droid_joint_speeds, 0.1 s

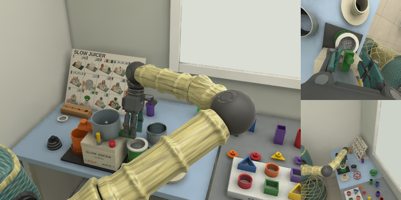R joints 124 45 60 110 -56 -87 -35, 631 -195 164, -28 0 -96, -96 0 28, 54. Torso joints 504. Base. Camera -293 -594 926, 80 28 -53, 32 -95 -1

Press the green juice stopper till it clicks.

[-0.24, -0.09, 0.05, -0.34, 0.40, -0.43, -0.23, 0.52, -0.001, 0.000, 0.000, 0.00]
